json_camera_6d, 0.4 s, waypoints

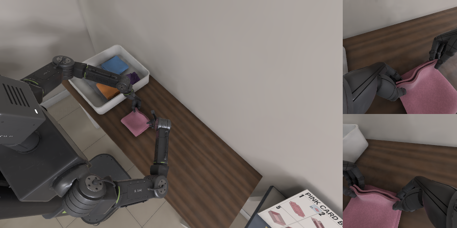R -134 50 1076, -79 17 59, 54 -25 80, 2, tips 11 28 107, 18 43 106, 3 43 107, -11 38 103, -24 40 92. L -223 -22 1099, -14 93 34, -60 20 -78, 3, tips 11 -31 104, 18 -46 105, 4 -46 105, -10 -42 103, -23 -43 92. Base. Camera 1828, 13 -45 -89
{"right": {"position": [-0.134, 0.050, 1.076], "rotation": [-0.282, -0.953, -0.109, 0.542, -0.252, 0.802], "gripper": 0.002, "thumb": [0.011, 0.028, 0.107], "index": [0.018, 0.043, 0.106], "middle": [0.003, 0.043, 0.107], "ring": [-0.011, 0.038, 0.103], "little": [-0.024, 0.040, 0.092]}, "left": {"position": [-0.223, -0.022, 1.099], "rotation": [0.791, 0.309, -0.528, -0.596, 0.195, -0.779], "gripper": 0.003, "thumb": [0.011, -0.031, 0.104], "index": [0.018, -0.046, 0.105], "middle": [0.004, -0.046, 0.105], "ring": [-0.010, -0.042, 0.103], "little": [-0.023, -0.043, 0.092]}, "base": [0.000, 0.000, 0.000]}

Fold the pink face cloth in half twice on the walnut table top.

{"right": {"position": [-0.130, 0.052, 1.078], "rotation": [-0.281, -0.953, -0.109, 0.542, -0.251, 0.802], "gripper": 0.000, "thumb": [0.013, 0.046, 0.102], "index": [0.017, 0.035, 0.103], "middle": [0.004, 0.038, 0.105], "ring": [-0.011, 0.038, 0.103], "little": [-0.023, 0.040, 0.092]}, "left": {"position": [-0.221, -0.022, 1.102], "rotation": [0.791, 0.309, -0.528, -0.596, 0.195, -0.779], "gripper": 0.000, "thumb": [0.014, -0.045, 0.099], "index": [0.017, -0.040, 0.102], "middle": [0.004, -0.043, 0.104], "ring": [-0.010, -0.042, 0.103], "little": [-0.023, -0.043, 0.092]}, "base": [0.000, 0.000, 0.000]}
